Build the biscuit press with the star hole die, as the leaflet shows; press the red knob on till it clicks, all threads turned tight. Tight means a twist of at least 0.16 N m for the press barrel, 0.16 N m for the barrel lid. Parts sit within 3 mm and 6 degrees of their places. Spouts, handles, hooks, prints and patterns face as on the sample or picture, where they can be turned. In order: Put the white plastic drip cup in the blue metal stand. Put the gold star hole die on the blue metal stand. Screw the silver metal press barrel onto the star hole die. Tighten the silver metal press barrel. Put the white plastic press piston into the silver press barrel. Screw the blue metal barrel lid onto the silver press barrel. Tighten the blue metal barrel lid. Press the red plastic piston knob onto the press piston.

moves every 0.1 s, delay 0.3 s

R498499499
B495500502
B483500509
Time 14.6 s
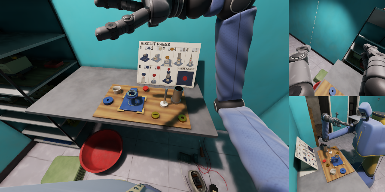C543 R473504334403507476475466591152t500408677i515590678m485590678e603595337

B468499517
R496498495 B455499524
B447499528
B444499530
B447499528
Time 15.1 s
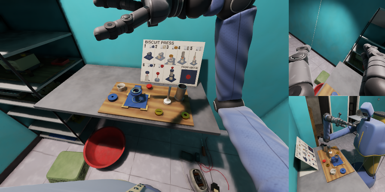C543 R473504333403507476475466591152t500408677i515590678m485590678e605594338

B455499523
B469499516
B485500508
hold
hold
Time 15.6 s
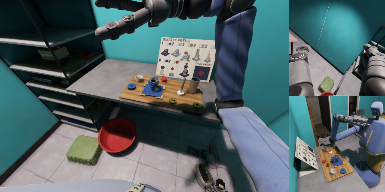C542 R474504335403507476475466591152t500408677i515590678m485590678e604595339

hold
hold
hold
hold
hold
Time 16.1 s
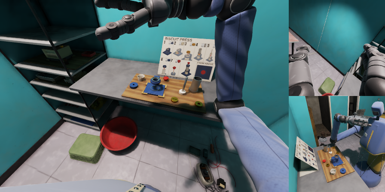C543 R473504334403507476475466591152t500408677i515590678m485590678e603595337

hold
hold
R498499504505500499500t500503500i500497500m500497500
R497499511512500499500t500512500i500489500m500489500
R496498522522500498500i500489500m500489500
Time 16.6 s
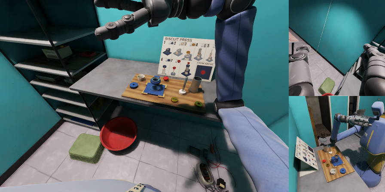C543 R473504334403507476475466591152t500408677i515590678m485590678e603595337

R495498532531499496500t500510499i500489499m500489499
R494498539538498494500t500508499i500490499m500490499
R494498542542497494500t500507500i500489500m500489500
R494499542543495493500t500506500i500488500m500488500
R495502541543493492500t500506500i500488500m500488500
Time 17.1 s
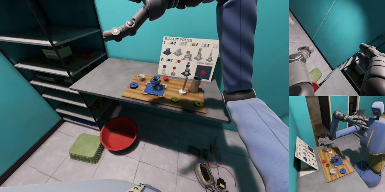C543 R472504350405524481470427562125t500425676i515572678m485572678e610575339

R496505538542492491500t500507500i500488500m500488500
R498510536542490490500t500508500i500488500m500488500
R500514534543488489500t500508500i500488500m500488500
R501520530543486488500t500509500i500488500m500488500
R503525527543484486500t500509500i500495500m500495500
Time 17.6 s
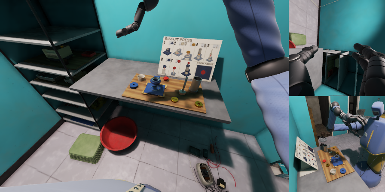C543 R471507371412547494453412489096t500435677i515554678m485554678e616542337

R505531524543482484500t500510500i500495500m500495500
R507537521542480483500t500509500
R508543518541478481500t500504500i500499500m500499500
R510546517541476479500t500509499i500491499m500491499
R510547516540474476500t500504500i500499500m500499500
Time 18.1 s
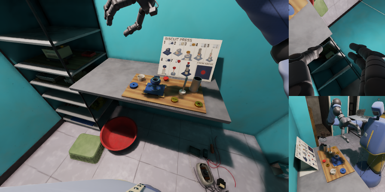C543 R474521384425566509451455425074t500448677i515545678m485545678e619522332

R510548516538472474500t500507500i500496500m500496500
R509548516536471473500t500501500i500504500m500504500
R510548516534470471500i500503500m500503500
R510548516531470469500
R509548516529470468500
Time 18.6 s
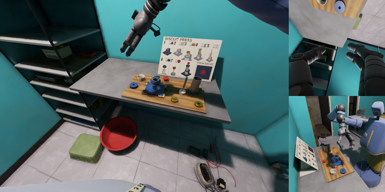C543 R481547394447579530494532405063t500456676i515541678m485541678e620510328

R509549515527469466500e481482502
R510549516526469464500e477483504
R509549516523470463500e472485507
R509549515520471462500e467487509
R508544513517474464500
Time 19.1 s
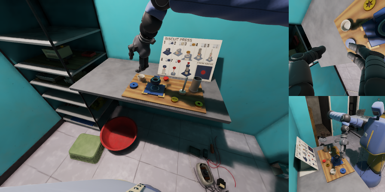C543 R488575404476582553573551454066t500455676i515544678m485544678e612500328

R506536511513479469500
R505527509509484476500
R503521506506488481500
R501514503504493488500
hold
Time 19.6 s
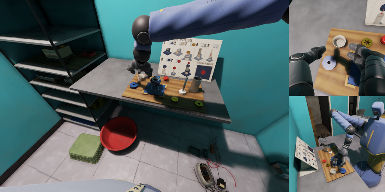C543 R493593411495575565599511495066t500455676i515544678m485544678e597495332

R499500499
R499499499500500500500
hold
hold
R498500503
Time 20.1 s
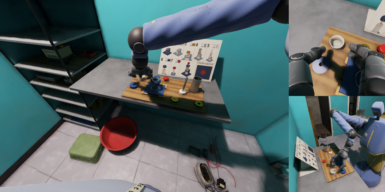C543 R494597412499573568600500502066t500455676i515544678m485544678e593495333

R498502508
R498506512501500499500
R498509514
R497511514
R498511513t500501500i500499500m500499500
R499511511t500505500i500491500m500491500
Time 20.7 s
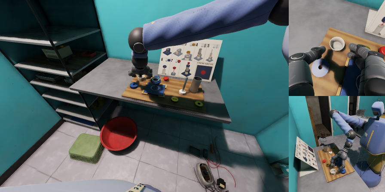C543 R494600417499573568600499502066t500455676i515544678m485544678e591497335

R499509509i500490500m500490500
R499506505t500505500i500495500m500495500
R499502502500499500500t500505500i500496500m500496500
R499499500500498500500t500505500i500498500m500498500
Ri500496500m500496500
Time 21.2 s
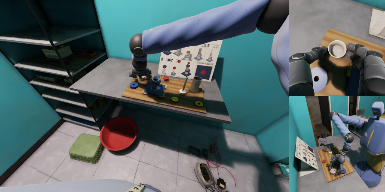C543 R493605422499573568600499502055t500459676i515536678m485536678e590502337

Rt500516496i500486497m500487497
Rt500527491i500477494m500479494
Rt500524492i500480494m500482495
Rt500520495i500483496m500486497
Rt500514497i500487497m500489498
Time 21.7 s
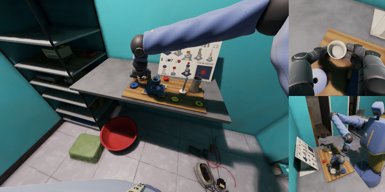C543 R493605422498573568600499503046t500464676i515534678m485532677e591502337

R498498499t500511498i500489498m500492499
Rt500509498i500492498m500494499
Rt500507499i500493499m500496499
Rt500505499i500495499m500497499
Rt500504499m500498499
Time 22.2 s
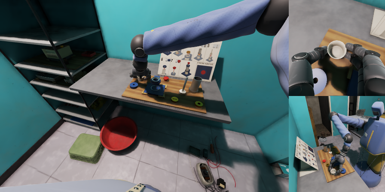C543 R493605422498573568600499503047t500464676i515534678m485532678e591502337

R499497499t500505499m500497499
R499492499t500509498i500492498m500495499
R500484498t500510498i500491498m500494499
R504474492500499500500
R508466484500498500500e517478485
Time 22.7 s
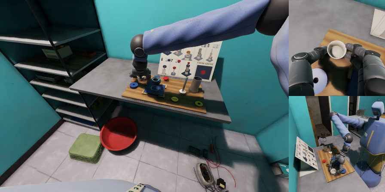C543 R493604422498573568600499503048t500463677i515534678m485532678e591502337

R514460475500497500500t500509498m500492498
R518458468500497500500i500495499m500491498
R523463461499496500500t500507499i500496500m500492499
R525471456499496500500t500506499i500497500m500494499
R527480453499496500500t500505499i500498500
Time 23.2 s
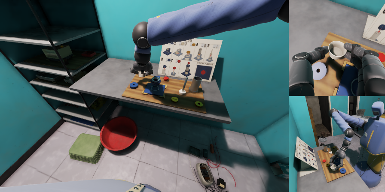C543 R499587413495573569600500507042t500466676i515529677m485532678e601490328

R528490451499496500500t500504499i500499500m500495499e541491470
R529496450499496500500t500502500m500496499e542494470
R529501449499496500500i500501500m500497499e541499471
R528508451499496500500t500501500e540505474
R524518457499496500500
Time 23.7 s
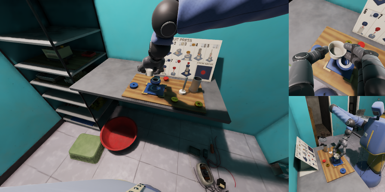C543 R511578391490573568599500514043t500465676i515529678m485533678e622482312

R516533471499496500500i500501500m500497500
R507544487500496499500t500501500m500498500
R499542504500497499500e509536516
R495531515499498500500e505530514
R494516517i500501500
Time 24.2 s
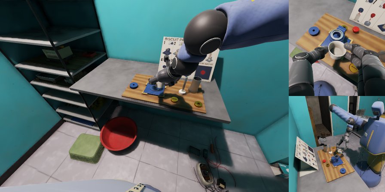C542 R523588371485573567598501521044t500465677i515530678m485533678e636491307

R495506514
R496501507
hold
hold
Rm500497499
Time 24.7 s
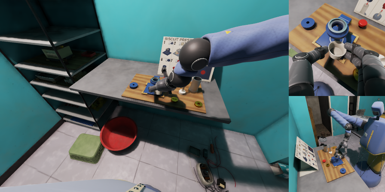C543 R522600378484573566597500523045t500464677i515531678m485533678e636499312

hold
R500500499504500499500
R503501498510499497500t500502499i500499500
R504503496516499495500t500503499m500497500
R505504495519500494500
R504505496515501495500t500504499i500498500m500495499
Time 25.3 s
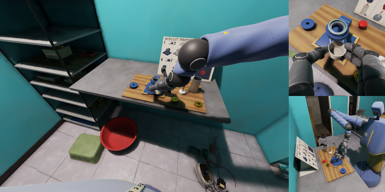C543 R522600378484571569597499523045t500464677i515531678m485533678e636500313

R501505498508501498500
R500504499503500499500t500502500i500499500m500498500
R500502499501498499500t500499500i500501500m500501500
R499499499500499500500t500498500i500503500m500502500
R498498499500501500500t500497500i500504500m500503500
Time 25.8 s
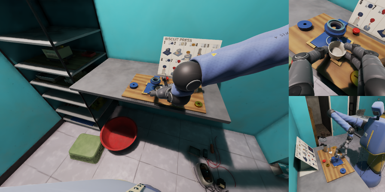C543 R525602377488554583597487522044t500465677i515529678m485533678e629502318

R497498500497502500500t500496500i500505500m500504500
R497499501492502501500t500492500i500511500m500509500e504494494
R499499502488503502500t500492500i500511500m500509500
R500498502484503502500i500509500
R499498503482504502500
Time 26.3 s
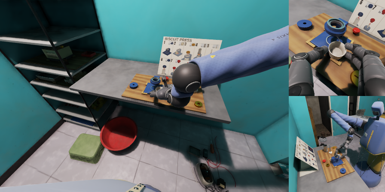C543 R525602377489557582597487522052t500461677i515534678m485537679e629500318

R498498503482504502500
R498498503483504501500
R498498502486503501500
R498498501491502501500
hold
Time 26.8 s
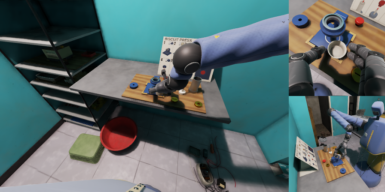C543 R524603378491577563598497518068t500454677i515544678m485544679e631497315

hold
hold
R499500500500501499500t500505500i500495500m500494499
R499501500499501499500t500507500i500494500
R499501500499500500500t500504499i500498500m500497499
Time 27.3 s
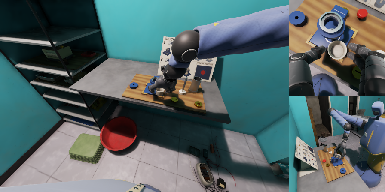C543 R524603378491583554599500515068t500454677i515544678m485544679e631496314

R499500500500499500500t500503500i500498500m500498500
Rt500505500i500495500m500496500
R499499499500501500500i500495500
R499499499500500500500t500504500i500495500m500496500
Ri500499500m500499500
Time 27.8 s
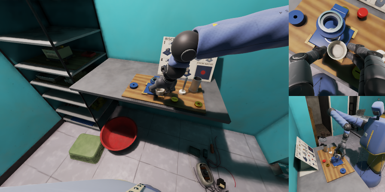C543 R524603378492584554599500515055t500461676i515539678m485538678e631497315

R499499500500499500500t500505499i500497500m500497500
Rt500508498i500494499m500495499
Rt500509498i500493499m500494499
Rt500509498i500492498m500493499
R498498499500499500500
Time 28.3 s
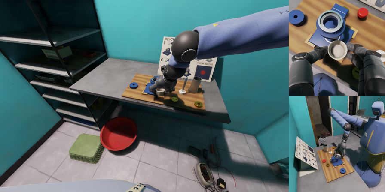C543 R525603378491584554599500516047t500466676i515536678m485535678e631497315

R497494499500497500500i500491498
R495491499500495500500i500492499
R491492498500494500500
R489495498500494500500e501500498
R491497499e500500499
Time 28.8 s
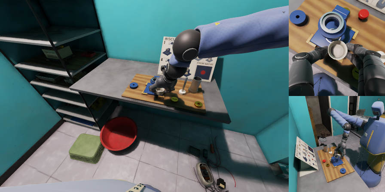C543 R523601378489584553598500521046t500466676i515535678m485534678e633497314

hold
hold
hold
R498499506498500499500
R496500515495500497500
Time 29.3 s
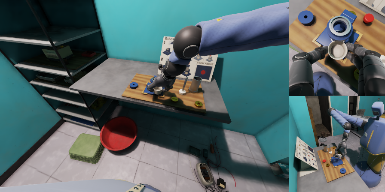C543 R521600378486584553597500525046t500466676i515535678m485534678e632496313

R493501522494500497500
R492501525494500498500
R493501522496500499500
R495502516
R496501510
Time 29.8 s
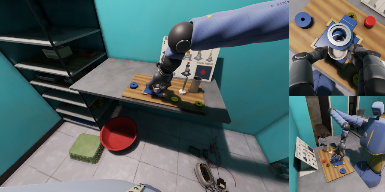C543 R519601386489588546597499525046t500466676i515535678m485534678e627496317

R497500507
R498501503503500500500
R499502499506500501500
R499502498507500502500
R499502498505499502500t500507499i500494499m500495499
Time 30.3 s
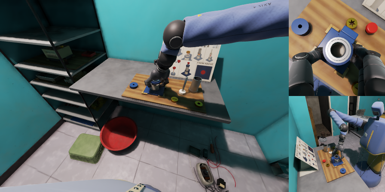C543 R518602392489588547597499525046t500466676i515535678m485534678e624498320

Rt500502500i500498500m500498500
R500499499501498500500t500499500i500501500m500501500
R499499499t500498500i500502500m500502500
Rt500497500i500504500m500504500
Rt500496500i500505500m500505500
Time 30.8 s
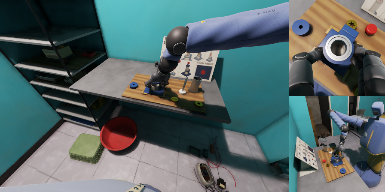C543 R518603391487585552596499527049t500464677i515535678m485535678e628500319

Rm500503500
Ri500505500
R499499499i500505500
R501498494i500505500
R503496486i500505501
R506492475i500501500e511491488
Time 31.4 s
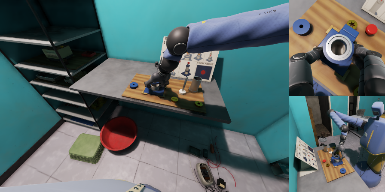C543 R518603391487585552596499527056t500460677i515539678m485539678e628500319

R508486468499502501500t500502500i500496500m500498500
R507474473495507502500i500495500
R504464485491512504500i500495500m500498500
R500460506487518506500t500507499i500496499m500495499
R499465525484523507500t500501500i500498500m500499500
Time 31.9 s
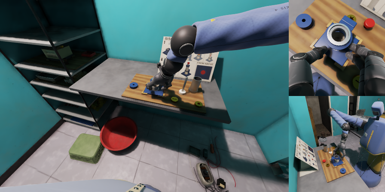C543 R521597379487585550597501523055t500461677i515540678m485538678e632494313

R499477544483525506500e473491514
R499489555484525505500e461486517
R500495560485525504500e455490522
R499498559487525503500t500499500e449492524
R500507554487526501500e442496526
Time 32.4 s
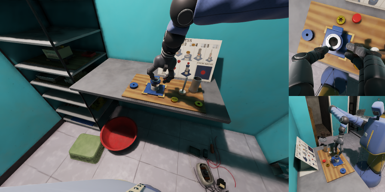C543 R522584391492594532598513487050t500463676i515536678m485536678e621486315

R500515548487526500500e436498526
R499525534488525499500e446510526
R499530520491521498500e459516523
R499527508494515498500e473513515
R500517502497509498500e483507508
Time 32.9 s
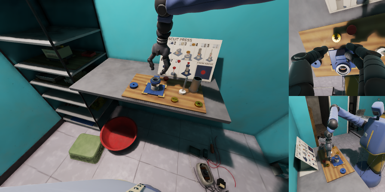C543 R523589419497600506578506438052t500462676i515536678m485536678e592484328

R499507499e492504504
hold
hold
hold
R499505499
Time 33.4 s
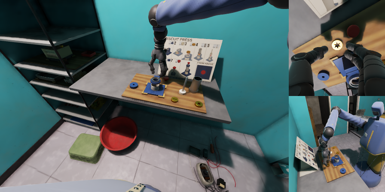C543 R523598421500600500567500426052t500462676i515536678m485536678e584487332

R499511499
R500517500
R500519500t500504500i500496500m500496500
R499517499t500507500i500494500m500494500
R499512499t500509498i500493499m500493499
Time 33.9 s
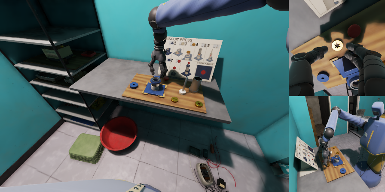C543 R523602421500600500568500426052t500462676i515536678m485536678e585490333

R499505499t500502500i500497500m500498500
R499501499500499500500t500504500i500495500m500496500
R498499499500498500500t500503501
Rm500496500
R499500500t500512496i500491497m500491497
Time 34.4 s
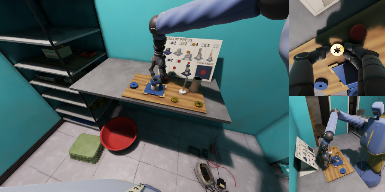C543 R524608421500600500568500426038t500469676i515530678m485530678e586493334

Rt500524490i500481493m500481494
R499499499t500527488i500479492m500479493
R499492499t500524490i500481494m500481494
R499482499500501500500t500525490i500480493m500480493
R499468500500502500500
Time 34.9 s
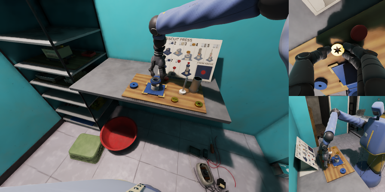C543 R523608421500600500569500428030t500473675i515526677m485527677e586493334

R499457499500504500500
R498450493500506499500e493473487
R496450484500508499500e492463480
R491462466500509500500e503466478
R488477451500509500500
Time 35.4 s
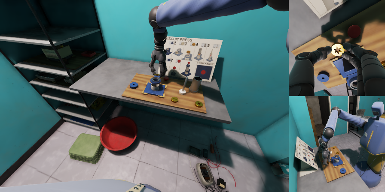C543 R523592420500600500565500424030t500474675i515526677m485527677e584484330

R488490446499509500500
R488497449499507500500
R490500462499505500500
R492500475499503500500
R495499488
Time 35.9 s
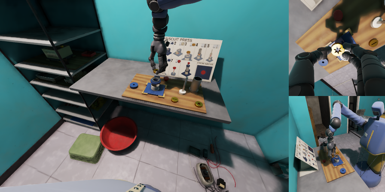C543 R519581401500600501553501415030t500474675i515526677m485527677e593472320

hold
R499499499
hold
R499500500
R501503501499500500500
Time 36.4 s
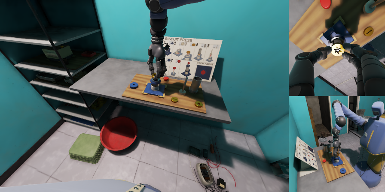C543 R516581392500600500550500413030t500474675i515526677m485527677e596472318

R503507503498500500500
R503509503
R502509503499500500500
R500507501
R499505500t500518494i500485496m500485496
